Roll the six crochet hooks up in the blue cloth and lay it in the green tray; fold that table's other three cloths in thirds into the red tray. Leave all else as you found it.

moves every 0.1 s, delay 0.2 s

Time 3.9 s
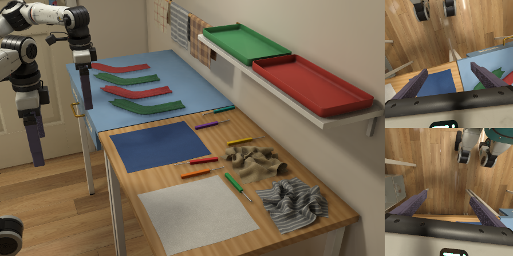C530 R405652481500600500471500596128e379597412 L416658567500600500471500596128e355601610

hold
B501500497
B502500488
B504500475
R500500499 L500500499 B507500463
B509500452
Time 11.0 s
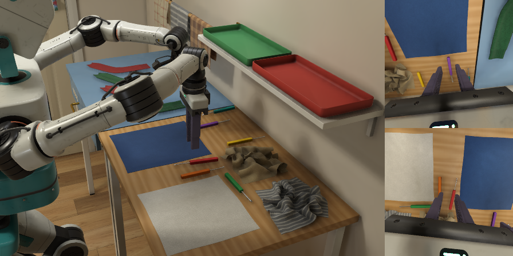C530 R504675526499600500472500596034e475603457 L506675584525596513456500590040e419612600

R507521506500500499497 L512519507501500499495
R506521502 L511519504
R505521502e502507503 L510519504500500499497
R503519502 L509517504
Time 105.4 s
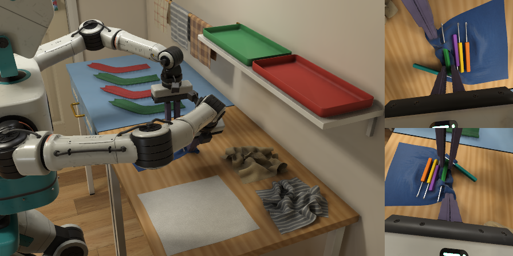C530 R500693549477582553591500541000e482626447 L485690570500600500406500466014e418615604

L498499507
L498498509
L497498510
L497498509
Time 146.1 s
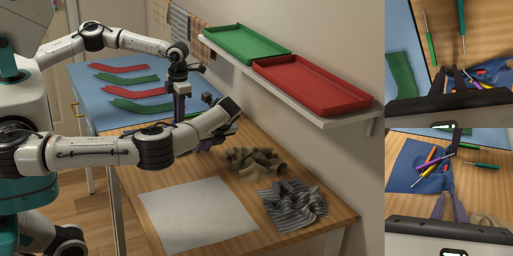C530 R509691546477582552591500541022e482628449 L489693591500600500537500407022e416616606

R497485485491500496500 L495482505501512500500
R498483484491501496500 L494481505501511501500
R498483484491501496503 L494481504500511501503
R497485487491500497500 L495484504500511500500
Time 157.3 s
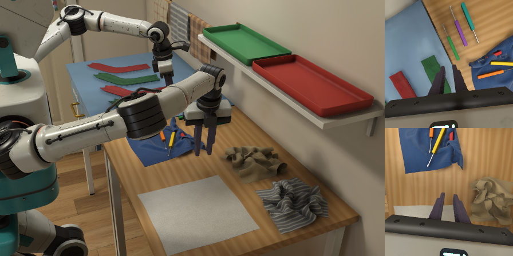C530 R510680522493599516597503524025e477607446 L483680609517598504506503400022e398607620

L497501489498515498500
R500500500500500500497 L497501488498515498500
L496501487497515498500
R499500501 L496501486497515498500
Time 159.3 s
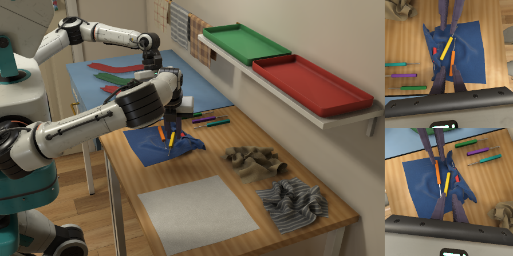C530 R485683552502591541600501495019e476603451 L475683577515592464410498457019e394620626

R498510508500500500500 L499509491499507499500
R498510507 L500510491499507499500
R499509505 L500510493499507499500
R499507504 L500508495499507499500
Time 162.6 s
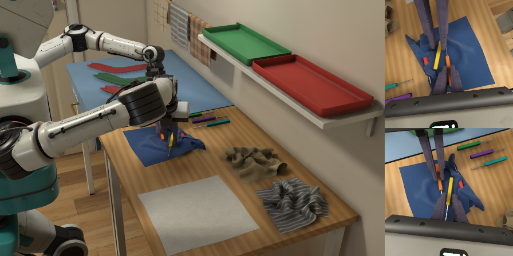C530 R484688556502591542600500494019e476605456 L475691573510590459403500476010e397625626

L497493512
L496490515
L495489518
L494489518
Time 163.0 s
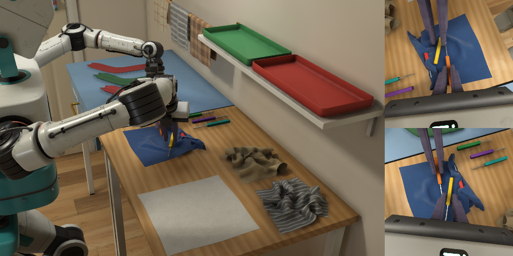C530 R484688556502591542600500494019e476605456 L473688578510590459403500476010e394624627

R501502501 L495490516
R501504501 L496492513
R500506500500501500500 L498495507
R500506500
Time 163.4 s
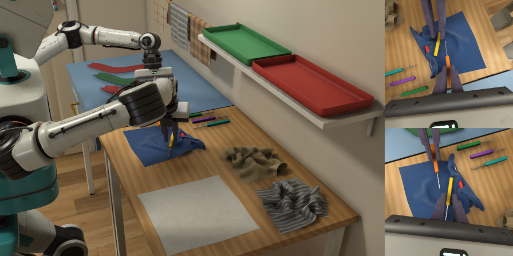C530 R484689557502591542600500494019e476606456 L471684585510590458403500476010e391623629

R501505501500500499500
R501504501
R500503500
hold
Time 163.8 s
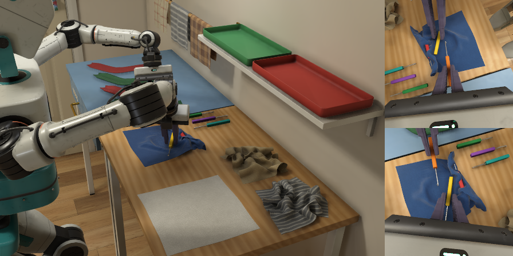C530 R484692557503591542600500493019e477606457 L471683585510590459403500476010e390623629

R500500500
R500500500500500500481
hold
hold
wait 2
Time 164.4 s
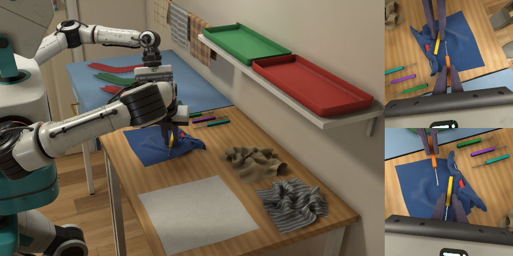C530 R484692557503591542600500493013e477607457 L471683585510590459403500476010e391623629

R500500500
hold
hold
hold
hold
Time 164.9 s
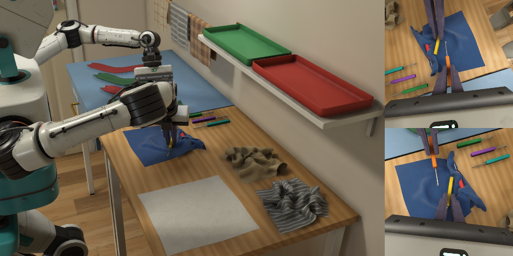C530 R484692557503591542600500493009e477606457 L471683585510590459403500476010e391623629

hold
R500493499 L501499501500497500500
R500487497 L503498500501494500500
R500484495 L504497500501494500500
R502486493500501500500 L504497500500494500500
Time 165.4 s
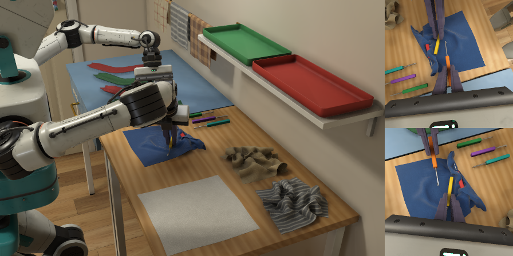C530 R484690556503591542600500493009e476605456 L471683586512590459404500473010e390623629

R505492490500507501500 L505497500500494500500
R508497487500514501500e494485493 L506498500500493500500
R511500483500518500500e492482492 L509499499500489500500
R513500480500518499500 L511500499500484500500
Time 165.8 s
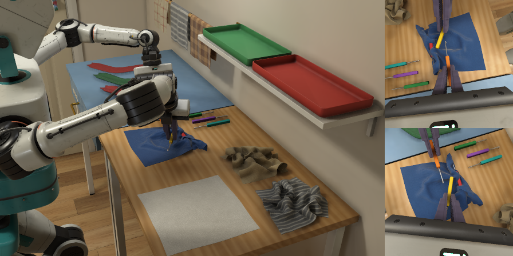C530 R486685553506591542599500486009e475601452 L473682585515591461407500464010e390622629

R514501478499517500500 L514501498500482500500e501493498
R515500477499517500500 L516500498500482499500
R516501475499518500500e496494487 L517500498500483499500
R517501475500518500500e500501484 L517501497500483500500
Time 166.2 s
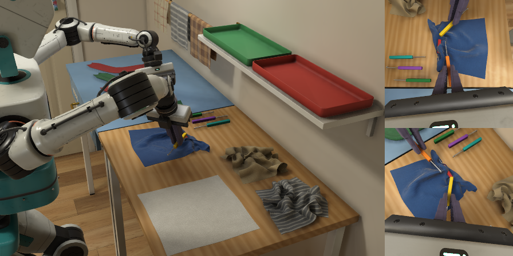C530 R492685544517591539591500460009e472595448 L479682585524591466418500442010e390619628

R517501476500517500500e501505484 L519502497500482500500
R516501477500517500500e501506486 L521501498500482499500
R515501478499518500500e500503490 L521501498500483499500
R514501480499518500500e501503493 L521501497500483500500
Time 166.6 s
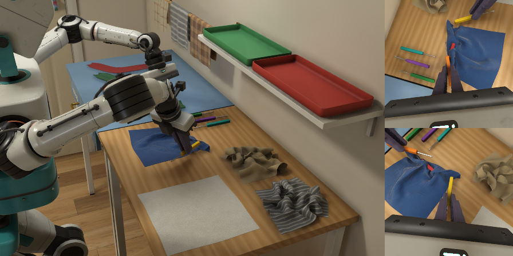C530 R499686533527591533577500437009e472597441 L487683584533591473437500423010e395617625

R513501483500517500500e502505495 L522502497500482500500
R511502485500516500500e501503498 L522501497500482500500
R508504490500513500500 L522501497501482499500
R505507495500508500500 L522501497501482499500
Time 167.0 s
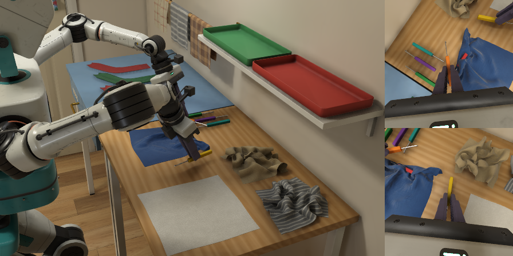C530 R505686525534591524558500418009e472599438 L497683583538591483460500408010e402614620

R503510497499506500500 L521502497500482500500
R503511497500506500500e505508504 L521502497500483500500
R503510498500506500500e506511501 L520502497500483499500
R503509498500505500512e505510502 L520502497500482499500
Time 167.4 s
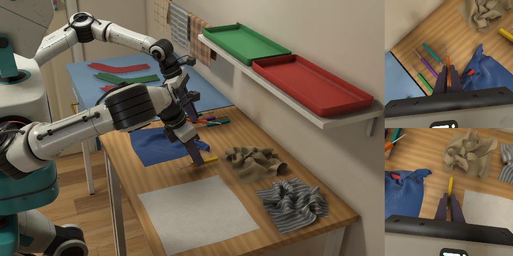C530 R508689522537591519546500411009e474600440 L506684582542591494486500401010e410612611

R501504499500503499500e502505501 L519502498500482500500
L518502498500482500500
R500502499 L517503497500483499500
R500500500500500501500 L515503498501484499500
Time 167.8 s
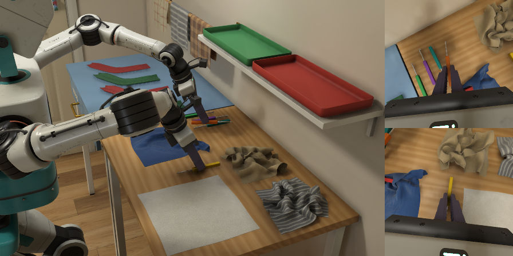C530 R508692522539590517541500409011e475603441 L515685581541591506514500401010e418612601

R496493499 L512506499501488500500
R494485497 L510508498500493500500
R492482497 L508511499500496499500
R492484497500500500503 L508512499500497499500
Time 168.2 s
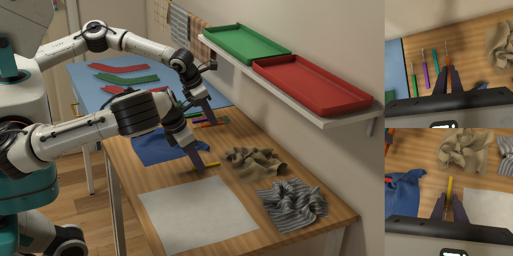C530 R508690521539591517540500408021e474602439 L521687580539591515534501406010e424615592

R496490499 L507511499500497500500
R499497499 L505508499500497500512
L503504500500498500500
R500500500 L501502500
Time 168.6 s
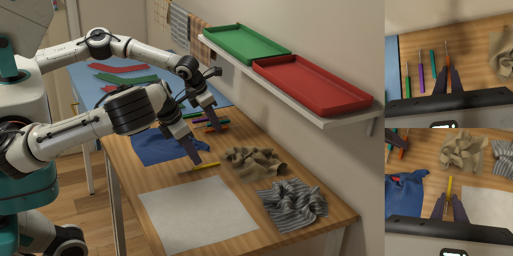C530 R505685520539591517540500408024e473600437 L524692579539591517539500408010e427619588

L500502500
hold
hold
hold
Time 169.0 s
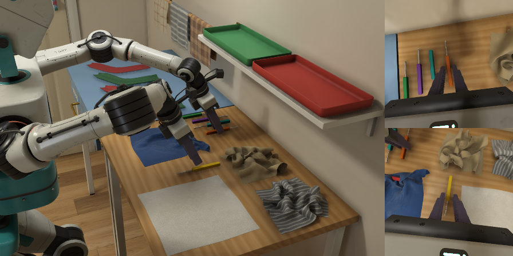C530 R505685520539591517540500408024e473600437 L525693579539591517540500408022e427619587

hold
L499499500
L493493499
L486486497500500500503
L483483496
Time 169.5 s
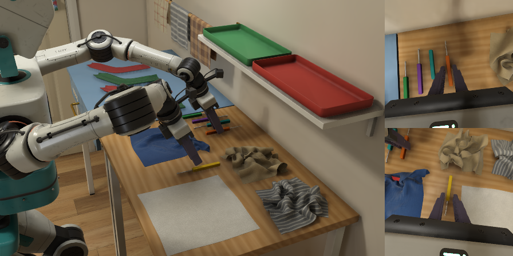C530 R505685520539591517540500408024e473600437 L524691579539591517540500408022e426618588

L485485496
L491491498
hold
hold
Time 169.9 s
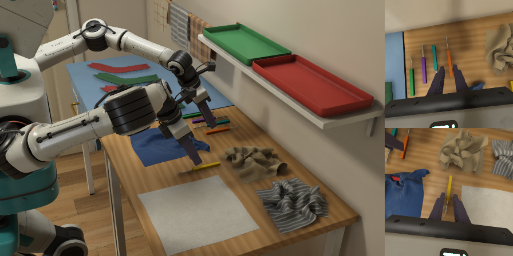C530 R505685520539591517540500408024e473600437 L518685578539590517540500408025e422611593

hold
hold
hold
R494499508500500500503 L496500496498500505503
R488499517500500499507 L493499491496500510508
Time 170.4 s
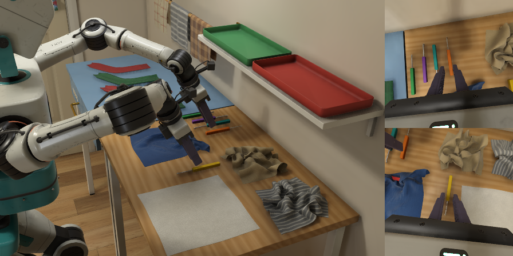C530 R505685520539591517540500408024e473600437 L518685577539591517540500408025e423611593

R484499524501500498500 L490499488495500511500
R480499528501500498503e499492529 L488499485495500511512
R478499532501500498500e497491534 L486499484496500511500
R476499535501500498504 L486499484496500512505
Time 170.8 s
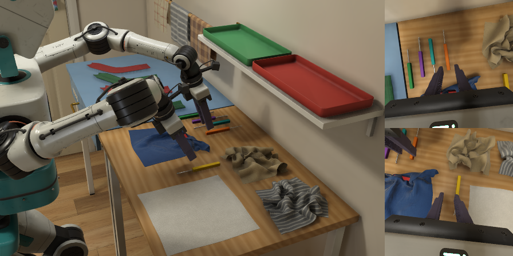C530 R498684529541590518540500408034e473597447 L513684572524597510540500408037e426614588

R475499536 L487499485495500512500
R475499536501500499504 L488500486495500511500
R475499537501500498500 L489502489497500508500
R478499533501500498500 L492504492498500504500
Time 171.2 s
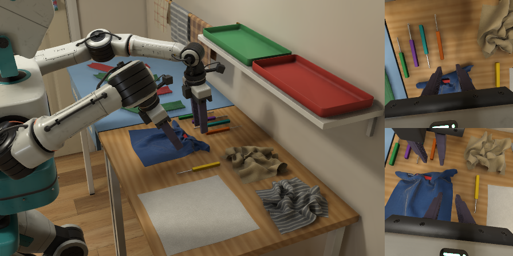C530 R487684545543588519540500408042e470596464 L508684566506600503540500408042e430618578

R486499520 L495503496e501497500
Re496497506 Le499494497
R500499500501499500503 Le500493496
R495499508 L499502499500500501500
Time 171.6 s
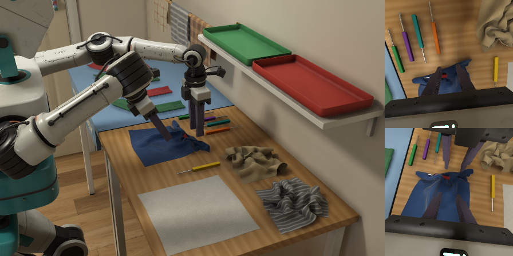C530 R481683554545588519540500408042e467595474 L505685563503600501540500408042e430618577

R488499520501500499500 L497505498499500502500
R485502525 L496508497499499502500
R487505522500500499500 L498509499e502500497
R490508518 L500509499
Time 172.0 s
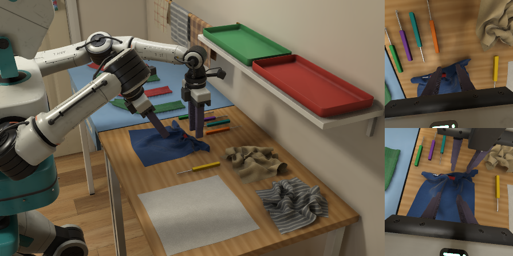C530 R476683561545587520540500408045e465596481 L504687563501600500541500409042e430618576

R492509515 L500509500
R495509510 L500510501
R498508504 L500509500
R500507500 L500507499
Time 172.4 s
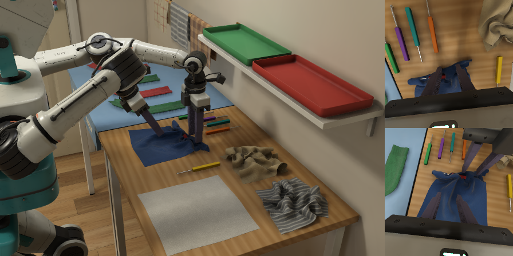C530 R472687568546587520540500408045e462599488 L504691563500600500541500409042e430618576

R500507499 L500506500
R500507500 L500504501
R500507500 L500502500
R500506500
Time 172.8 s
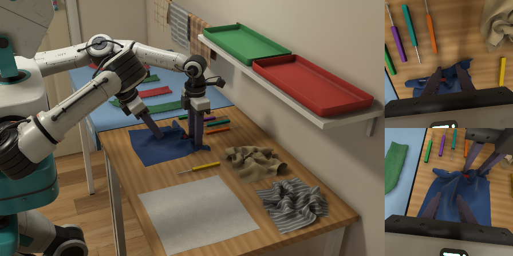C530 R472690568546587520540500408045e462600489 L504694562500600500541500409042e430619576

R500505500
R500503500
hold
R500501500500500500460 L500502500500501500460
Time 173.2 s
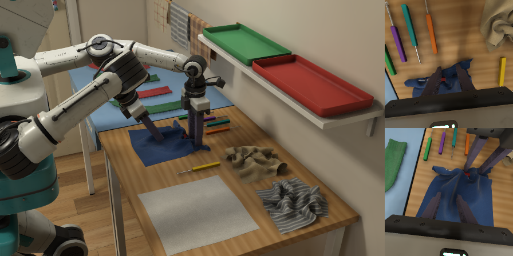C530 R472692568546587520540500408045e463601490 L504694562501600500541500409042e430619576

R500500500500500500460 L500502500500500500490
R500500500500500500460 L500501500500500501490
L500501500500500501490
L500502500500500500490
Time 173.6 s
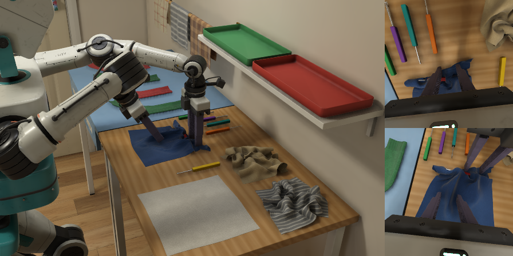C530 R472693568546587520540500408045e463601490 L504694562500600500541500409034e431620576

R501500500500500500471 L500501500500500500490
L500501501500500500490
L500502500500500500490
L500501500500500500493
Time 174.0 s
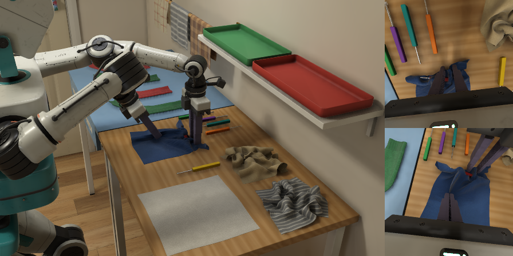C530 R473693568546587520540500408002e463601490 L504694562500600500540500409014e431620576

L500501500500500500494
L500502500
hold
hold
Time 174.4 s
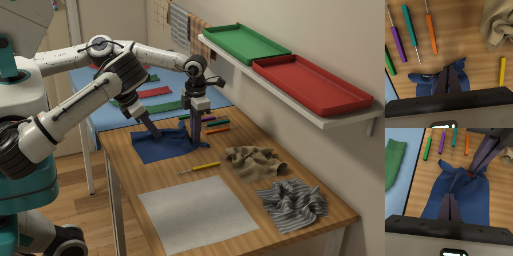C530 R473693568546587520540500408002e463601490 L504694562500600500541500409005e431620576

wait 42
R499498501 L500501500
R497497501 L500499500
R496496500 L500497500
R496495500 L500496500
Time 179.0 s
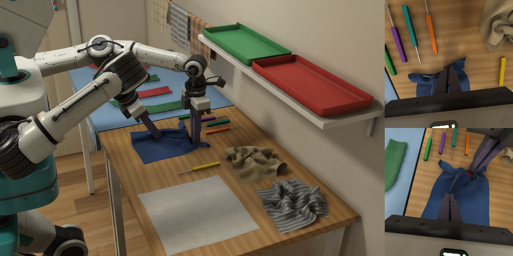C530 R472692568546587520540500408002e463601490 L504693562500600500541500409005e431619576

R497495500 L500495500
R498496500 L500495500500500500495
R499497500
hold
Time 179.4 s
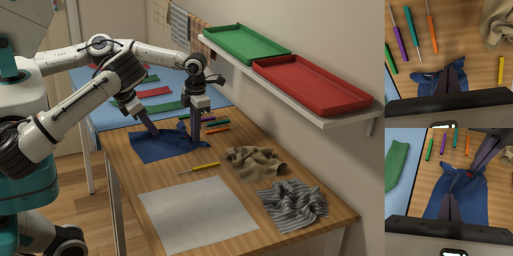C530 R471690568546587520540500408002e462600489 L504691563500600500541500409003e430619576

hold
hold
hold
hold
hold
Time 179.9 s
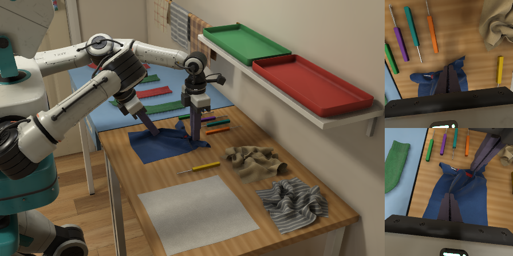C530 R471689568546587520540500408002e462600489 L504691562500600500540500409002e430619576

hold
R498501500
R496501499
R494500499
R494499500
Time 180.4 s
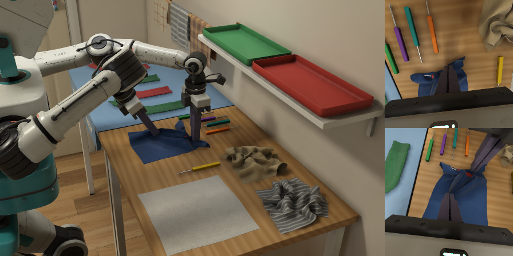C530 R470690568546587520540500408002e462600490 L504691562500600500540500409002e430619576

R494500501
R493500501
R493500500
R492500500
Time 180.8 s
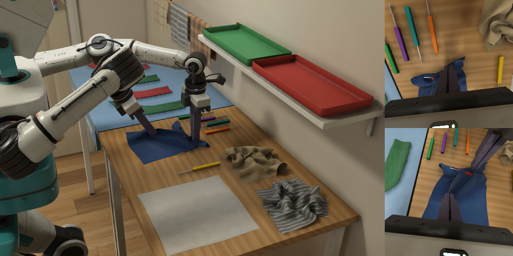C530 R468690567546586520540500408002e461599490 L504691563500600500540500409002e430619575

R492501500
R491501501
R491500501
R490500501
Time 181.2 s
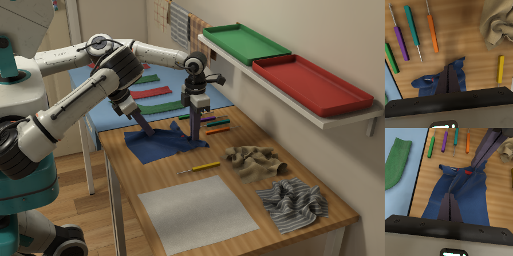C530 R466690567547586520540500408002e460599491 L504691563499600500540501409002e430619575

R489501501
R488501501
R488500501
R487500502
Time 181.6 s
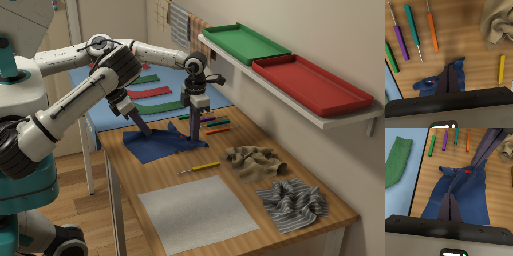C530 R464690567548586519539499408002e459598492 L503691563498600500540501408002e430619575

R486501502
R486501502
R486500502
R485500502
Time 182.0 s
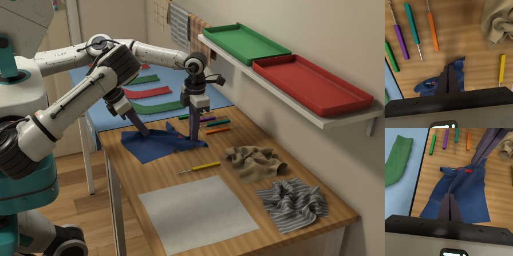C530 R462690566548586519539499408002e458598493 L502691563497600501540502408002e430619575

R484501502
R483501502
R482501503e496497503
R500500500500500500500e500500500 L500500500500500500500
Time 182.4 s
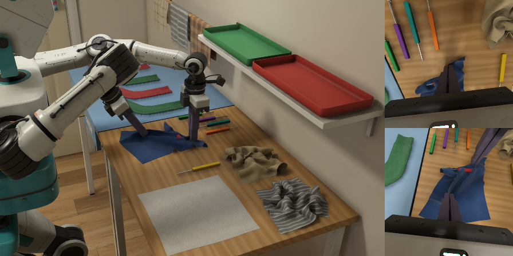C530 R461689566549585519538498408002e458598494 L502691563496600501540502408002e431619575

hold
hold
hold
hold
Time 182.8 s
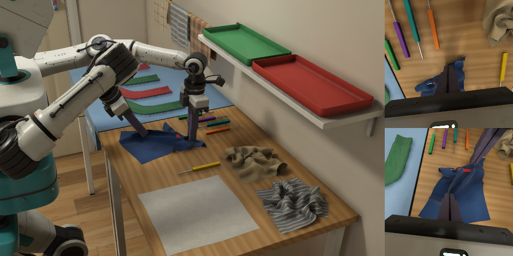C530 R461689566550585518538498407002e458598494 L501691563495600501540503408002e431619575

hold
hold
hold
hold
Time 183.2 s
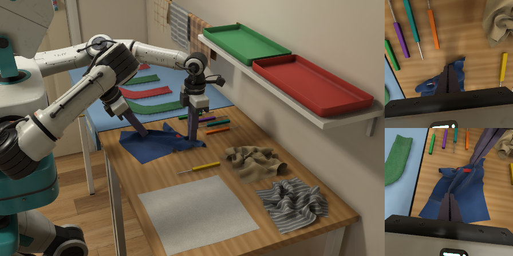C530 R461689566550585518537498407002e458598494 L501691563495600501540503408002e431619575

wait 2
R497503501 L503501500
R499506501 L503503500
R499507501 L502504499
R499506500500499501522 L502504499500500499522
hold
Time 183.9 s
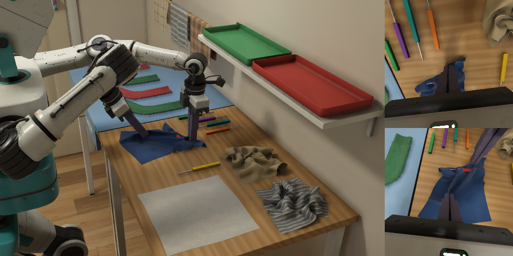C530 R462691566550585518538498407002e458599494 L501692563495600501540503408002e431619575

hold
hold
hold
hold
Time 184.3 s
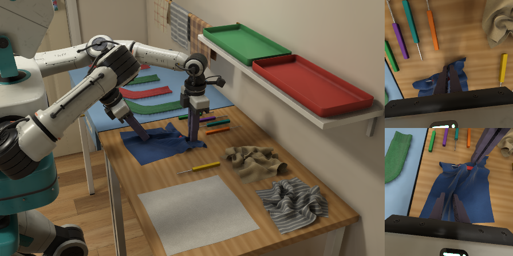C530 R461692566549585519538498408024e458599494 L502693562496600501540502408024e431620575

R500499500 L500499501
R500492499 L500494501
R501484497 L499489501
R501480495 L499483501
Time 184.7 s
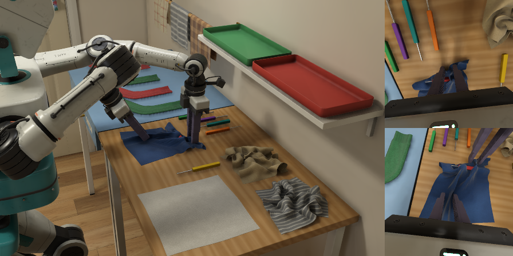C530 R461691566549585519539498408024e458598493 L502692563496600501540502408024e431619575

R501482495500499500500 L499481501
R504489494500493501500 L499482501
R509497492499487501503 L499486502500501500500
R512500490499484502500 L498492502499507499500
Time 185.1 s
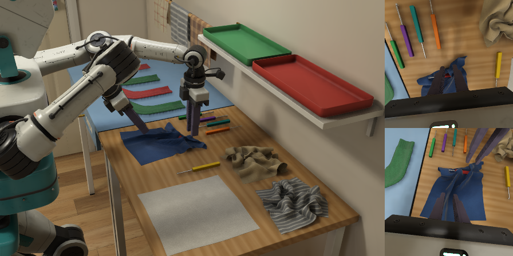C530 R462683564547586521543499410024e460595487 L501684563496600501540502408024e430615575

R513500490499483502505 L497497503498513498500
R515500489500483502500 L496499505498515497500
R517501488500483502500 L496499505498515497497
R518501488499483502500 L495499505498516497497
